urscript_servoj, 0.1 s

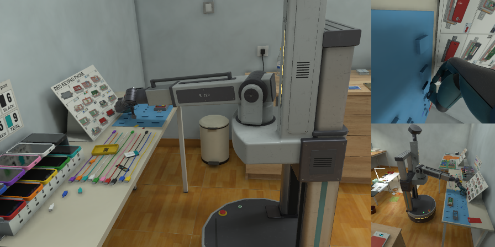R joints 18 82 110 -51 -42 -9, 684 -351 802, -15 -81 -56, 99 -11 -11, 0, tips 17 38 104, 19 56 103, 7 32 73, -8 29 65, -17 31 58. Torso joints 517. Base. Camera 218 1200 1405, 9 -91 -40, -100 -7 -7
servoj([0.3225, 1.4396, 0.110, -0.8924, -0.7404, -0.1498])
rq_move(255)
set_thumb([0.017, 0.038, 0.104])
set_index([0.019, 0.056, 0.103])
set_middle([0.007, 0.032, 0.073])
set_ring([-0.008, 0.029, 0.065])
set_little([-0.017, 0.031, 0.058])
set_torso([0.517])
set_base([0.000, 0.000, 0.0000])

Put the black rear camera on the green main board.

servoj([0.3259, 1.4332, 0.110, -0.8959, -0.7339, -0.1455])
set_thumb([0.018, 0.042, 0.102])
set_index([0.020, 0.052, 0.101])
set_ring([-0.009, 0.029, 0.064])
set_little([-0.017, 0.031, 0.060])
set_base([0.000, 0.000, -0.0002])
